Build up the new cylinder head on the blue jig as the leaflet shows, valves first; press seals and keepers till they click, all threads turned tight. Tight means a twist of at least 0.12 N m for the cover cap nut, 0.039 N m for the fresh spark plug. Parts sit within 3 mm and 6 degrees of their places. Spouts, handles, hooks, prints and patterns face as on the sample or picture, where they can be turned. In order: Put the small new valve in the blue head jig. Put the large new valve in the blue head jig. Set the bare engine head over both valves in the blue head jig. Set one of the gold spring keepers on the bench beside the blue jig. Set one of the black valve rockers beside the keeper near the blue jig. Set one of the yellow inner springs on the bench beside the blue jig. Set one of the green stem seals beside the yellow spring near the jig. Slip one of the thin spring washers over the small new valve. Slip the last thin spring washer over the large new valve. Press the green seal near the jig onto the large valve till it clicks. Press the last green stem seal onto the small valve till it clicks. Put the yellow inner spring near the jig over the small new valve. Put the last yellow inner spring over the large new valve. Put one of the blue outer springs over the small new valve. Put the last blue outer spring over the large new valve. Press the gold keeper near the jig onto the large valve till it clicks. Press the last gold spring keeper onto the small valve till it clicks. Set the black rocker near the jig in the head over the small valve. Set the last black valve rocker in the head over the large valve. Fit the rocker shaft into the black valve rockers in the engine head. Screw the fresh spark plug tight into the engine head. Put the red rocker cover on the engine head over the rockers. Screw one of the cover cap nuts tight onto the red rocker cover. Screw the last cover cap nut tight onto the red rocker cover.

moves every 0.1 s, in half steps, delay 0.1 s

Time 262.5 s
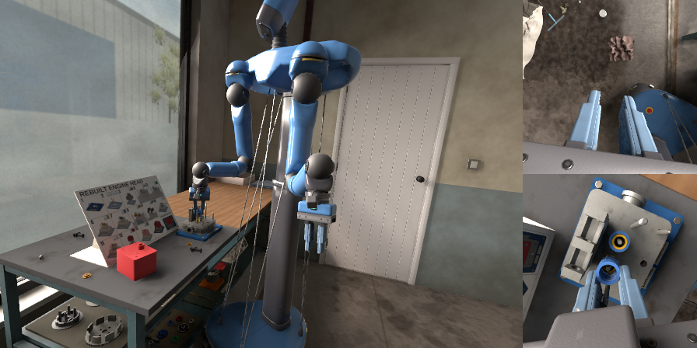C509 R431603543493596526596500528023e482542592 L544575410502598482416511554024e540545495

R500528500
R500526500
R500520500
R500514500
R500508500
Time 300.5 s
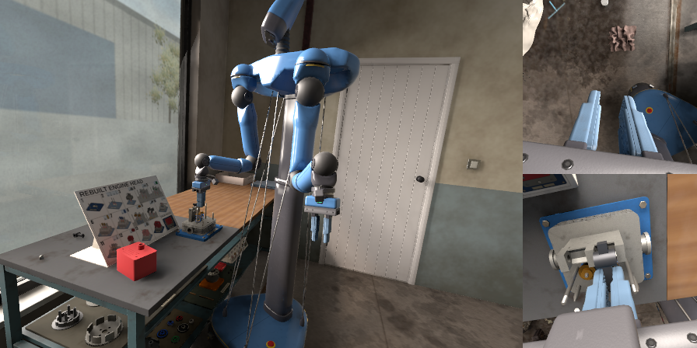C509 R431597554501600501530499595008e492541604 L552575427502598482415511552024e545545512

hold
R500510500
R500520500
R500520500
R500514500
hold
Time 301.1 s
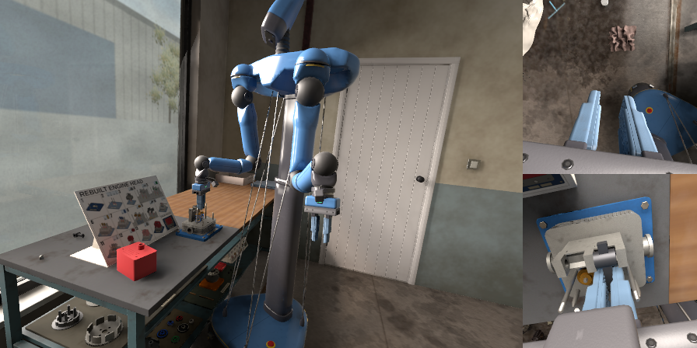C509 R431600554501600501530499595008e492541604 L552575427502598482415511552024e545545512

hold
R500500502500500498510
R500500502500500498506
hold
hold
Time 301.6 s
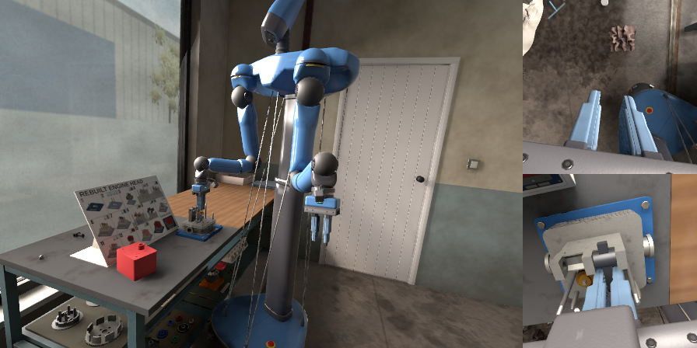C509 R431601554502600500530499595008e492541604 L552575427502598482415511552024e545545512

hold
hold
R500484500
R500466500500500500509
R492446505
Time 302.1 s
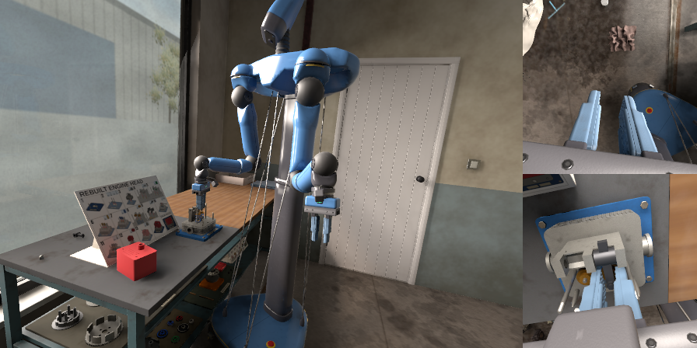C509 R431599554502600500530499595014e492541604 L552575427502598482415511552024e545545512

R481434511500502500500
R450450530500506500500
R421476548502508500500
R408494559502508502500
R406502561500510502500
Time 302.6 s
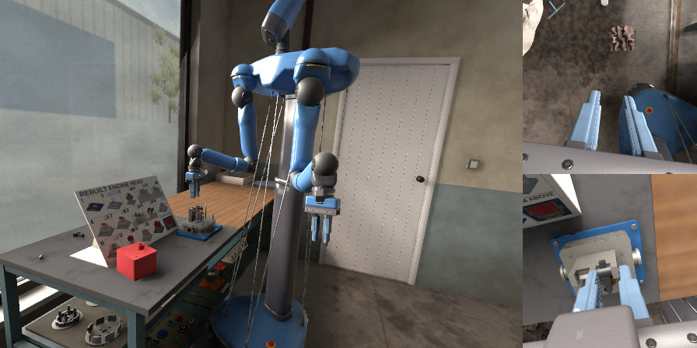C509 R418587561501600500534499594023e489543596 L552575427502598482415511552024e545545512

R411502567500510500500
R419502574502510500500
R428502584502510502500
R434502589502508502500
R441502595502508502500
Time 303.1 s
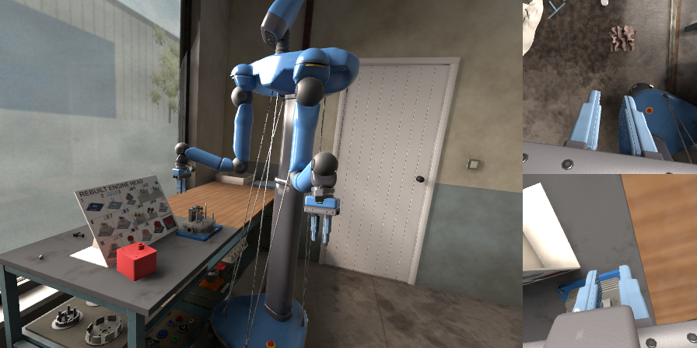C509 R396588582501600500543500590023e475545588 L552575427502598482415511552024e545545512

R447504598500510500500
R453504602500510500500
R458502603502510502500
R460502603502510502500
R460504603502510500500
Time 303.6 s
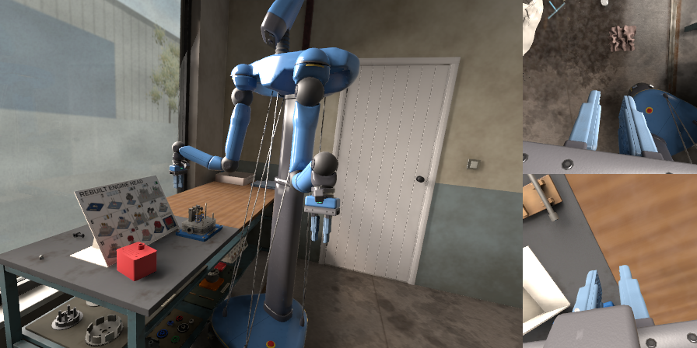C509 R383588609501600500551500586023e460545590 L552575427502598482415511552024e545545512

R460504603502510500500
R457502601502508502500
R455502602500508502500
R455504602500510500500
R455510600502510500500
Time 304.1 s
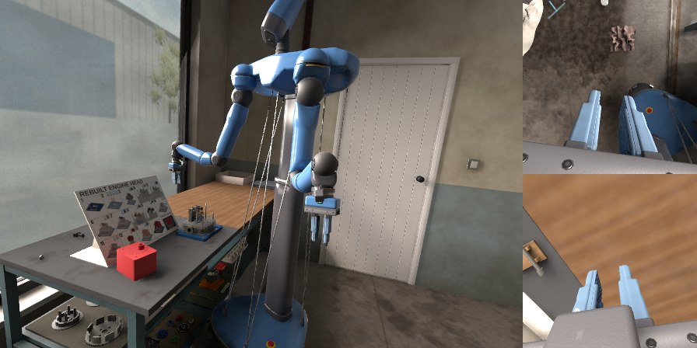C509 R371589637500600499558500582023e444540600 L552575427502598482415511552024e545545512

R455520596502510502500
R462540581502510502500
R471560562500508500500
R483566537500506500500
R491558519502504502500
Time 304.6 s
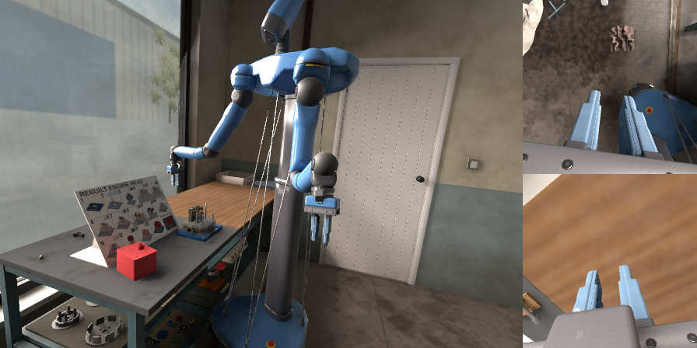C509 R362599658501600499565500576023e429530615 L552575427502598482415511552024e545545512

R496546504
R500530500
R500514500
hold
hold
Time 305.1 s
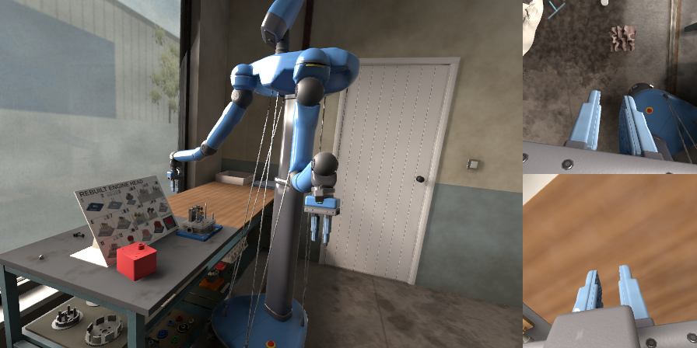C509 R361608660500600500566500575023e425526618 L552575427502598482415511552024e545545512

hold
B502501501
B506502504
B513505509
B520508514
B526511518
R498498492 B530513521
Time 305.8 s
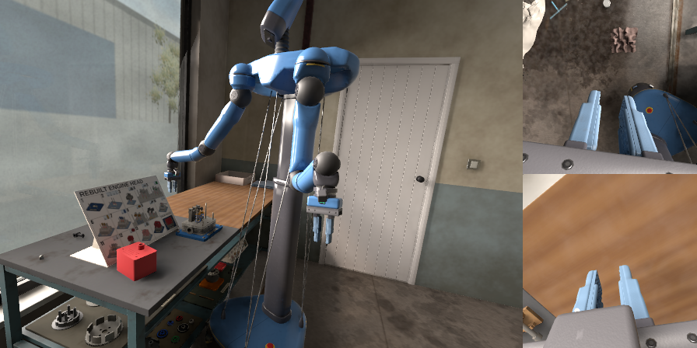C509 R357609651500600500564500577023e421526610 L553575423502598482414511549024e544545507

B534514524
B537515526
B538516527
B538517527
B537516527
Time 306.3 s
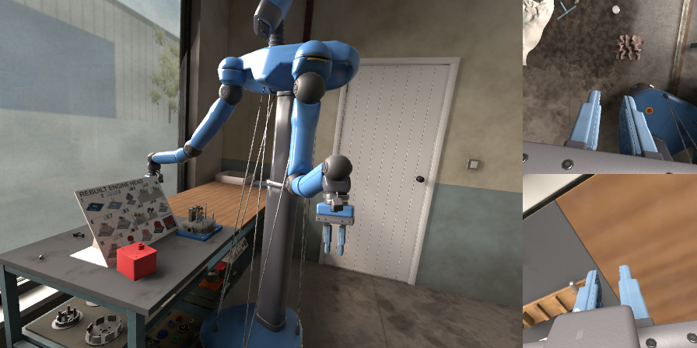C509 R341608616500600500556500583023e409526582 L558575407504598483410511541024e541545491

B536515526
B532514523
B528512520
B523509517
B517507513
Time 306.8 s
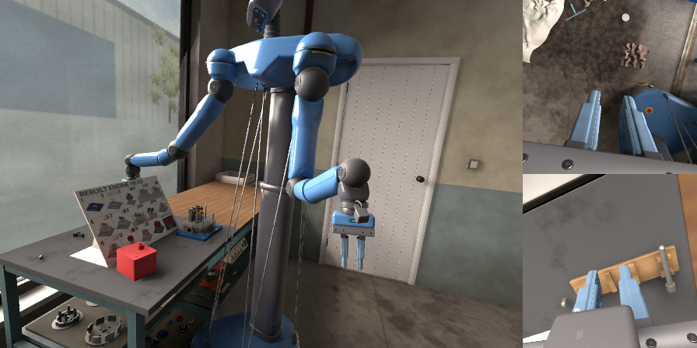C509 R329608579500600501548499588023e400526552 L564576391506598484406511533024e540545474

B511504507
B505501504
B506498510
B513496526
B523493543
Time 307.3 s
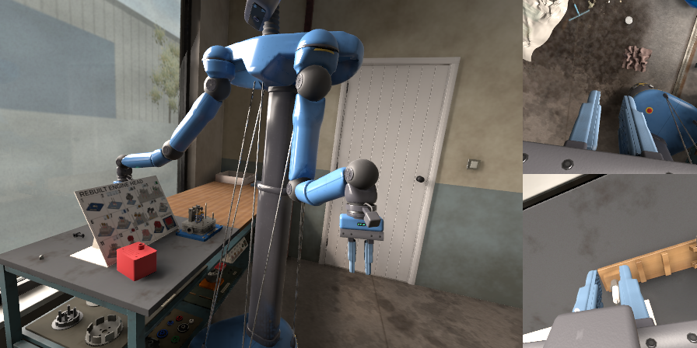C509 R325608567500600500545500589023e397526542 L567575388506598484405511529024e540545469

B530492554
B533491558
B531492555
B524493545
B515496529
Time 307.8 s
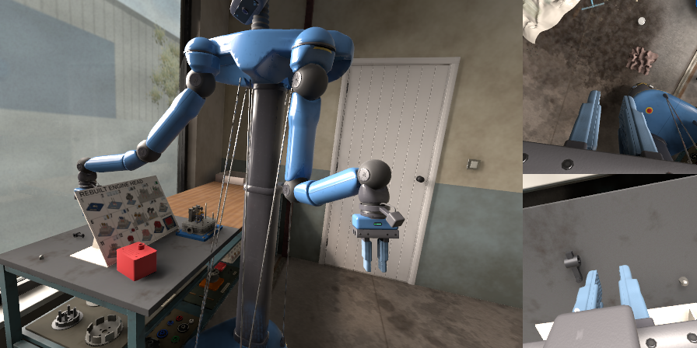C509 R306609520500600501527499596023e382526510 L578575390510598485401511511024e536545465

hold
hold
hold
hold
hold
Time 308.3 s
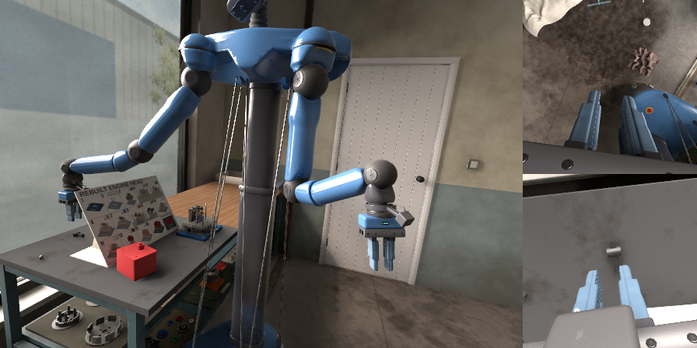C509 R304608508500600500522500597023e380526501 L582575393510598485401511506024e536545465

hold
hold
hold
hold
hold
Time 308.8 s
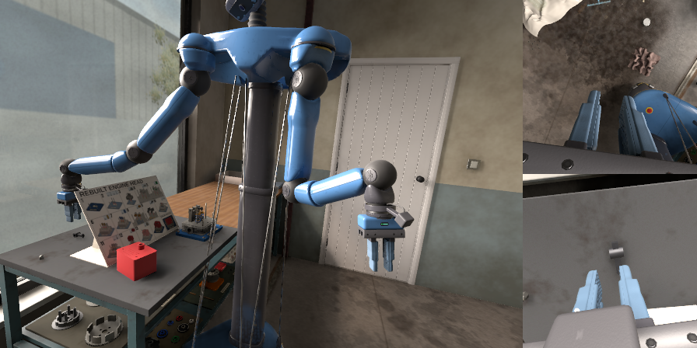C509 R303609507500600500522500597023e380526501 L582575392510598486401511506024e536545464

R505514502
R513530501
R518542504499502497500
R520546504
R515536505
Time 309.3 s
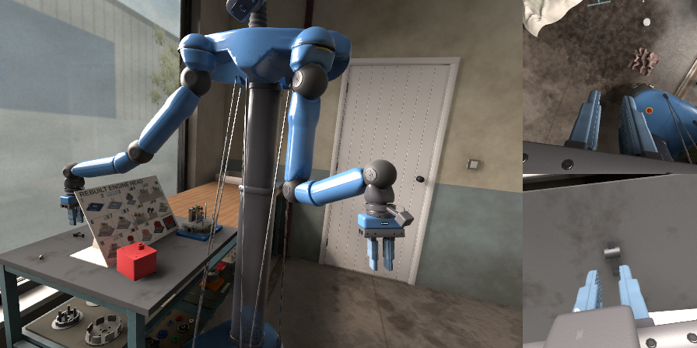C509 R306614508501600500523500597023e380526501 L582575392510598486401511506024e536545464

R512526503
R505512502
hold
hold
hold
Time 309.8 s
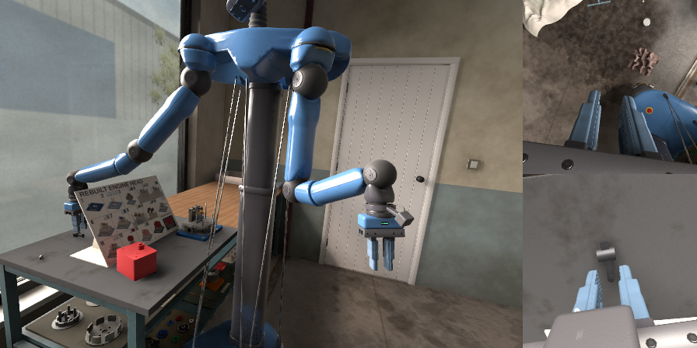C509 R309620509501600500523500597023e379526502 L582575393510598485401511506024e536545464

hold
hold
hold
R498498499
hold
hold
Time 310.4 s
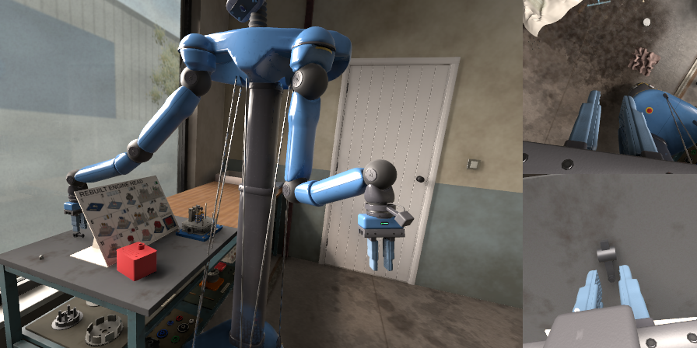C509 R308620509501600500523500597023e379526502 L582575393510598485401511506024e536545464

hold
R504512500
R507524499
R505528498
R503524499
R504520500
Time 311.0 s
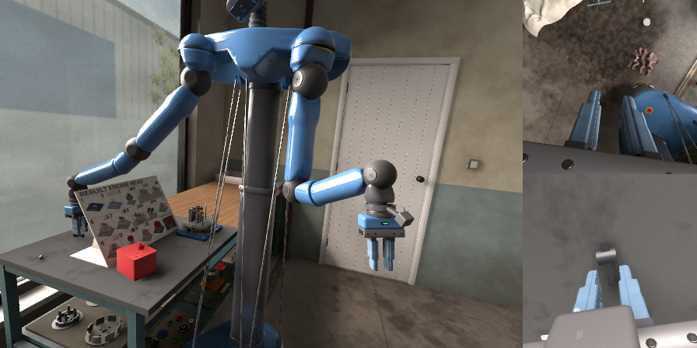C509 R309624509501600500523500597023e376523502 L582575393510598486401511506024e536545464

R504514500
hold
hold
R500500500500500500477
hold
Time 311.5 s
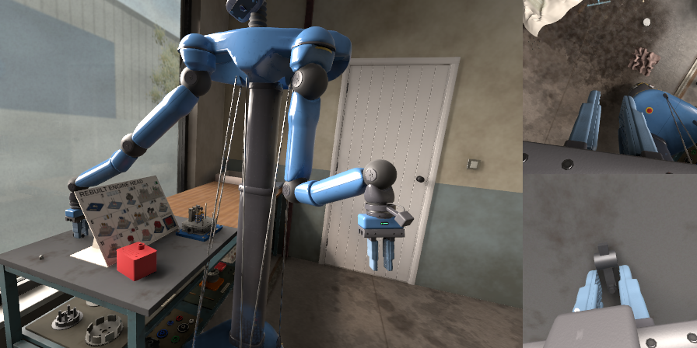C509 R310627508501600500523500597023e373520502 L582575393510598486401511506024e536545464

hold
hold
hold
hold
hold
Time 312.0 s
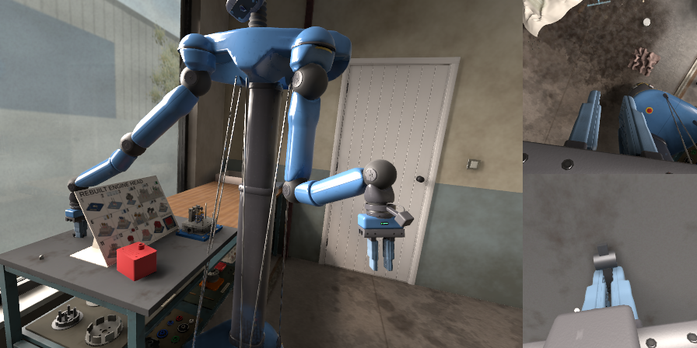C509 R310628508501600500523500597009e372520502 L582575393510598486401511506024e536545464

hold
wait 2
R496486500
R488468501
R481448503
R475434502
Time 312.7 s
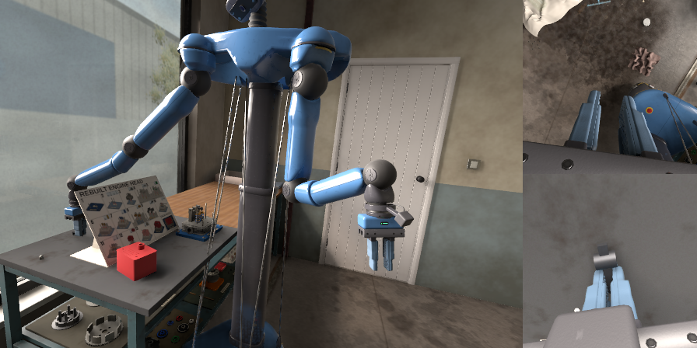C509 R309624509501600500523500597008e375523502 L582575393510598486401511506024e536545464

R477432503
R481442503
R486458502
R489472500
R496486500
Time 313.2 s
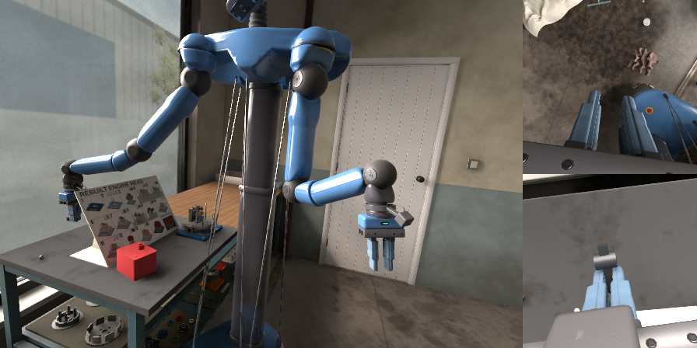C509 R303609509501600500523500597008e378525502 L582575393510598486401511506024e536545464

hold
hold
hold
B497500496
B487502486
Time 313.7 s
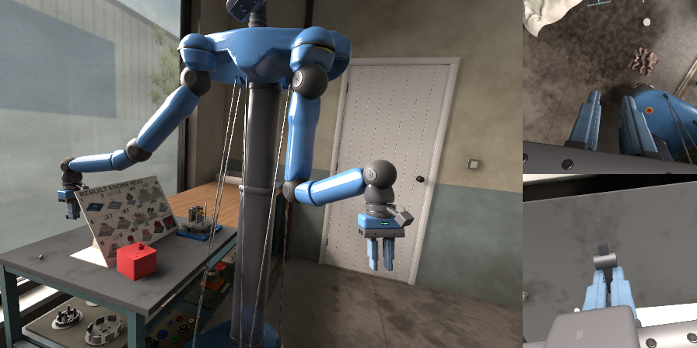C509 R303607509501600500523500597008e378525502 L582575392510598486401511506024e536545464

B472504471
B458507456
B448508446
B443510441
B442510440
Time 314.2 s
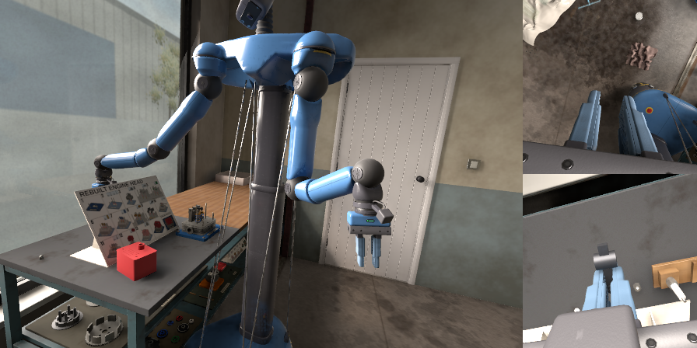C509 R316607554501600500537500593008e387525531 L575575398508598484403511520024e539545474

B446509442
B454508450
B465506462
B479504476
B492501489
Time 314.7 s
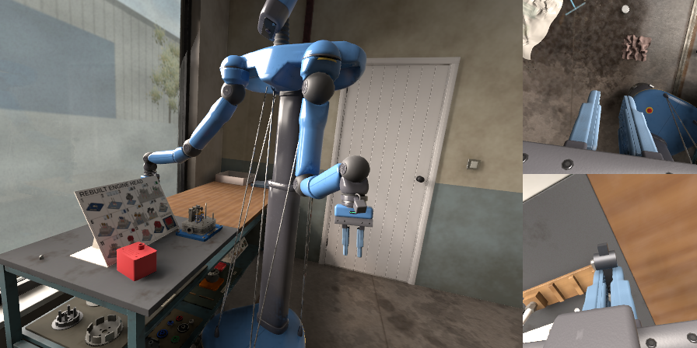C509 R344607609500600499554501584008e411525575 L569575408505598483408511538024e548545489

B495497493
B489491486
B479486474
B471482465
B465479458
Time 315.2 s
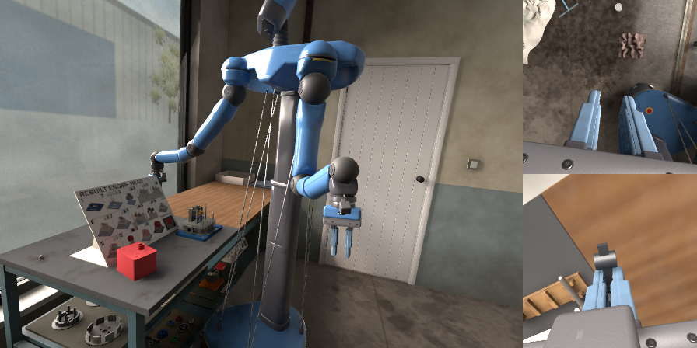C509 R348607626501600501559499581008e415525588 L560576409504599484411511544024e547545494

B461477454
B459476452
B461477453
B465479455
B470482460
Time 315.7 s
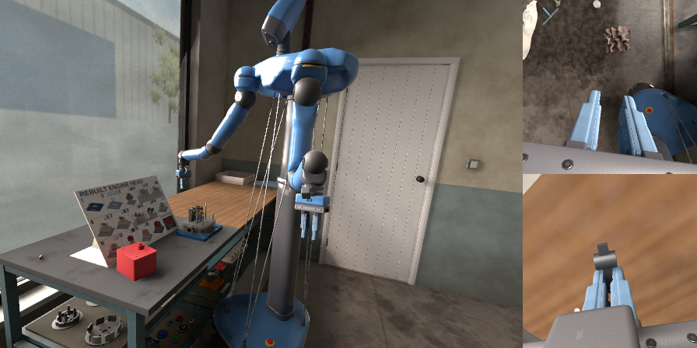C509 R372607681501600499572500569008e430525630 L543575431501598482420511559024e544545514

B475485468
B482489477
B490493487
hold
hold
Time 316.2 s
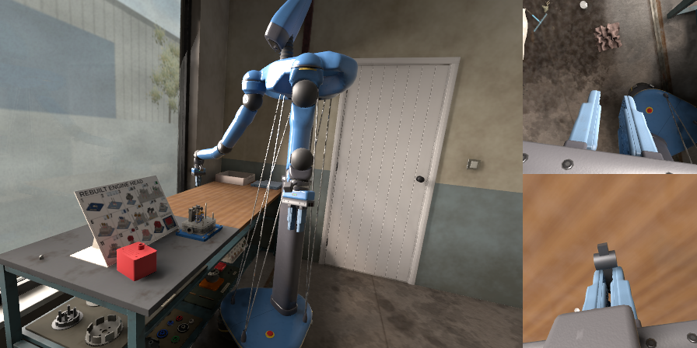C509 R388607707500600499578501562008e442525653 L535575442499598482426511566024e543545526

hold
hold
hold
hold
hold
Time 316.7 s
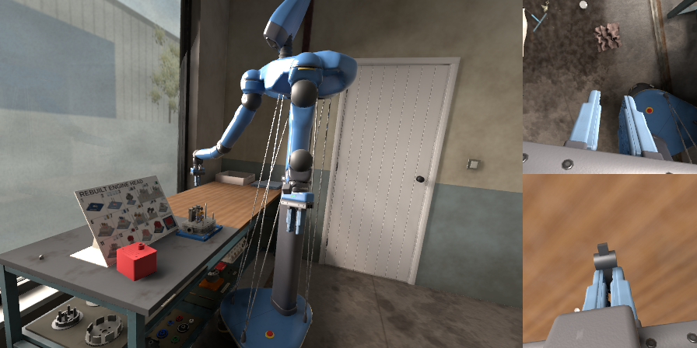C509 R387607705501600499578500562008e442525652 L534575440499598482425511566024e543545525

hold
hold
hold
R504496483
R510494466
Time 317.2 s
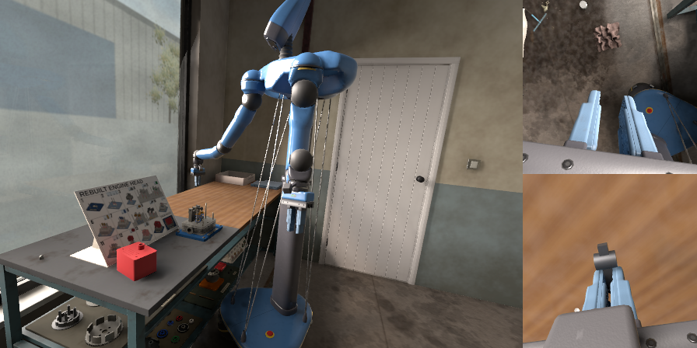C509 R387607705501600499578500562008e442525653 L534575441499598482425511566024e543545526

R517494444500496500500
R520490425500492500500
R525488405500490500500
R527488394500488500500
R528488392500488500500
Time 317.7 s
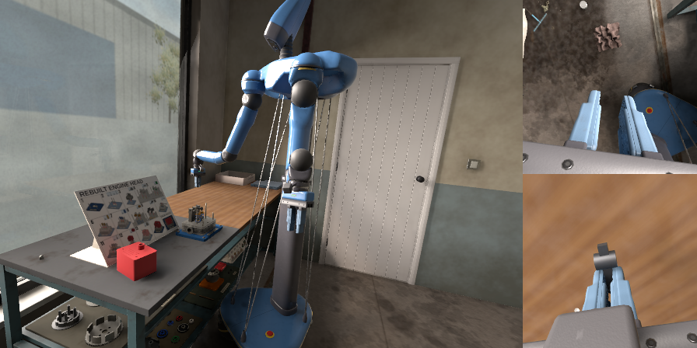C509 R392604685500600500574500567008e453536638 L534575441499598482425511566024e543545526

R527486394498488500500
R527488394498488500500
R527488394498488499500
R529488394500488498500
R527488394500488500500
